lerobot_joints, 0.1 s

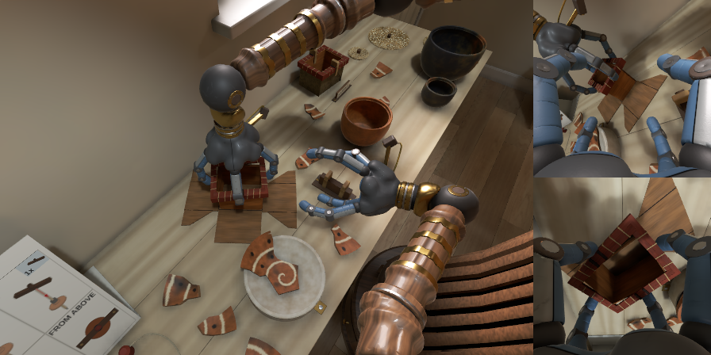R joints 23 72 -93 79 72 -84 -55, 745 -42 100, 0 0 -100, -38 93 0, 110, tips 0 -64 179, 78 2 178, -1 66 179, -79 2 179. L joints 22 56 -130 120 -30 -102 -165, 542 -74 129, 94 -17 -29, -18 -98 0, 146, tips 0 82 179, 83 0 179, 0 -83 179, -83 0 179. Torso joints 411. Base. Camera 546 334 720, 17 -53 -83, -96 -29 -2
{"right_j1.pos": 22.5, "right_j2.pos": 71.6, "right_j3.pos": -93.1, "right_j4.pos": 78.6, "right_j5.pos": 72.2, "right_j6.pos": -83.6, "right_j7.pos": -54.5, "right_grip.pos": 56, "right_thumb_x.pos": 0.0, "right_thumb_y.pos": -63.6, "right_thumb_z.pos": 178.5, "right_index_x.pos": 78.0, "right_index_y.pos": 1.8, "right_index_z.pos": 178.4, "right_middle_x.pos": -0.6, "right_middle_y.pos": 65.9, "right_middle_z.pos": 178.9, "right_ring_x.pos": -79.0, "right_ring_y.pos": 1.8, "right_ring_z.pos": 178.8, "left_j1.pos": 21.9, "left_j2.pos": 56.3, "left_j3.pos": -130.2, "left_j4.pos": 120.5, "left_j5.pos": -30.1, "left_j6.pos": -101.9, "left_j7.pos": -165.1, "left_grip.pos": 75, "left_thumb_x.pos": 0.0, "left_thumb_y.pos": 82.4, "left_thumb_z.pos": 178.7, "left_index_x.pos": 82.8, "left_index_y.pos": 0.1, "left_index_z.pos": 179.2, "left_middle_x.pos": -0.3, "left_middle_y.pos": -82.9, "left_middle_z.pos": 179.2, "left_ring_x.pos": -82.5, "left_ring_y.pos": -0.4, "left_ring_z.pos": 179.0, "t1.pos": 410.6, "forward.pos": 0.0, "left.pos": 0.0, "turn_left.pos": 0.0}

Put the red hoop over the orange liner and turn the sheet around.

{"right_j1.pos": 22.4, "right_j2.pos": 72.5, "right_j3.pos": -94.2, "right_j4.pos": 78.2, "right_j5.pos": 73.3, "right_j6.pos": -82.6, "right_j7.pos": -63.6, "right_grip.pos": 48, "right_thumb_x.pos": 0.0, "right_thumb_y.pos": -44.5, "right_thumb_z.pos": 174.6, "right_index_x.pos": 32.0, "right_index_y.pos": 9.0, "right_index_z.pos": 169.4, "right_middle_x.pos": -1.3, "right_middle_y.pos": 20.5, "right_middle_z.pos": 164.8, "right_ring_x.pos": -33.0, "right_ring_y.pos": 11.3, "right_ring_z.pos": 169.7, "left_j1.pos": 21.9, "left_j2.pos": 56.3, "left_j3.pos": -130.2, "left_j4.pos": 120.4, "left_j5.pos": -30.2, "left_j6.pos": -101.9, "left_j7.pos": -165.0, "left_grip.pos": 75, "left_thumb_x.pos": 0.0, "left_thumb_y.pos": 82.6, "left_thumb_z.pos": 178.7, "left_index_x.pos": 83.2, "left_index_y.pos": 0.1, "left_index_z.pos": 179.1, "left_middle_x.pos": -0.3, "left_middle_y.pos": -84.1, "left_middle_z.pos": 179.1, "left_ring_x.pos": -82.9, "left_ring_y.pos": -0.4, "left_ring_z.pos": 179.0, "t1.pos": 411.0, "forward.pos": -0.1, "left.pos": 0.0, "turn_left.pos": 0.0}
